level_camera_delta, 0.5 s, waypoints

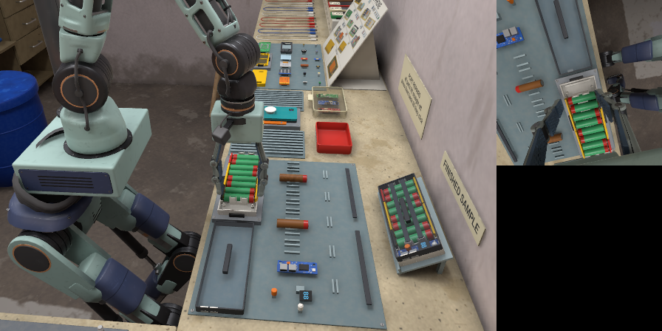R -22 553 729, 0 100 0, -100 1 9, 73. Camera 1421, 0 57 82, 100 1 0

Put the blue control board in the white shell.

R575504344500500500500
